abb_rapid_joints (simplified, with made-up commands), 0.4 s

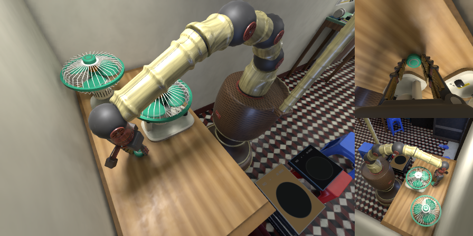R joints -21 46 16 51 -8 79 148, 717 227 48, -15 -21 -97, 83 -56 0, 46. Torso joints 109. Camera 690 545 614, -23 -59 -78, -95 30 5
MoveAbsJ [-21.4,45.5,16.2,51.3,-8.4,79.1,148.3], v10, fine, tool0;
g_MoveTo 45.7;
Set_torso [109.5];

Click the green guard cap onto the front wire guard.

MoveAbsJ [-22.4,43.6,11.7,48.4,-8.2,84.9,128.2], v300, fine, tool0;
g_MoveTo 39.5;
